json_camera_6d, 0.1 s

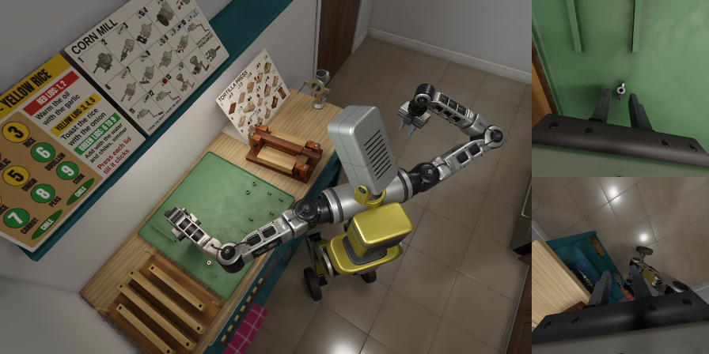R 605 -204 1276, 9 49 87, 66 63 -42, 34. L -321 254 1309, 10 49 87, 72 -63 28, 30. Base. Camera 1279, -9 -49 -87
{"right": {"position": [0.605, -0.204, 1.276], "rotation": [0.749, -0.605, 0.268, 0.656, 0.626, -0.422], "gripper": 0.034}, "left": {"position": [-0.321, 0.254, 1.309], "rotation": [-0.685, -0.600, 0.414, 0.722, -0.634, 0.275], "gripper": 0.030}, "base": [0.000, 0.000, 0.000]}

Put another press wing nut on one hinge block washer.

{"right": {"position": [0.605, -0.204, 1.276], "rotation": [0.749, -0.606, 0.268, 0.656, 0.625, -0.422], "gripper": 0.034}, "left": {"position": [-0.321, 0.256, 1.313], "rotation": [-0.684, -0.601, 0.414, 0.723, -0.633, 0.275], "gripper": 0.030}, "base": [0.000, 0.000, 0.000]}
